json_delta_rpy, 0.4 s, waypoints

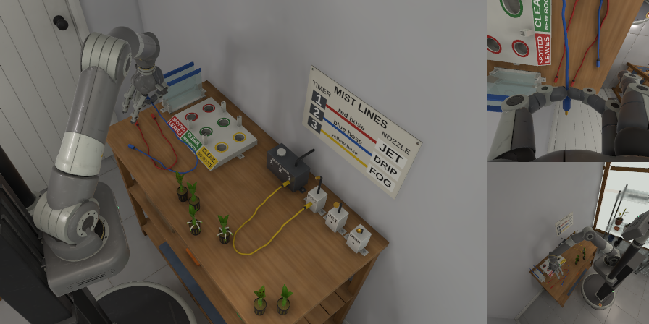R 379 557 196, -5 17 -98, -94 -33 -1, 0, tips 0 -14 158, 30 98 175, 0 9 160, -30 96 176. Camera 240 -674 1258, 25 59 -77, 92 -39 0

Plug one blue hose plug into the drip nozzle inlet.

{"arm": {"position": {"x": 26.3, "y": -5.4, "z": 106.7}, "rotation": {"roll": 9.0, "pitch": 3.5, "yaw": -5.6}, "thumb": {"thumb_x": 0.0, "thumb_y": 7.9, "thumb_z": -5.0}, "index": {"index_x": 0.0, "index_y": -2.9, "index_z": 0.8}, "middle": {"middle_x": 0.0, "middle_y": -14.0, "middle_z": -9.0}, "ring": {"ring_x": 0.0, "ring_y": -1.5, "ring_z": 0.1}}}
